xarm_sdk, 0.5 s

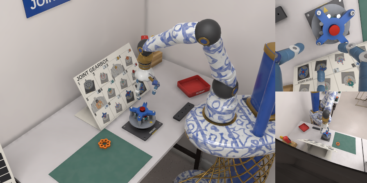R 388 -171 176, 2 -1 -100, 98 -21 2, 77, tips 0 -47 147, 40 24 147, -41 23 146. Base. Camera 662 1025 1148, -16 -77 -62, -98 20 0
arm.set_servo_cartesian([387.7, -170.7, 175.6, 178.8, 0.2, 78.0])
arm.set_gripper_position(463)
arm.move_thumb(0.0, -46.8, 146.5)
arm.move_index(40.1, 23.5, 146.7)
arm.move_middle(-40.6, 23.3, 146.2)
base.move(0.0, 0.0, 0.0)

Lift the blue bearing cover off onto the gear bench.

arm.set_servo_cartesian([408.9, -130.7, 141.1, 180.2, 0.2, 77.4])
arm.set_gripper_position(464)
arm.move_thumb(0.0, -46.5, 146.5)
arm.move_index(39.5, 23.0, 146.7)
arm.move_middle(-41.0, 23.4, 146.3)
base.move(0.0, 0.1, 0.0)
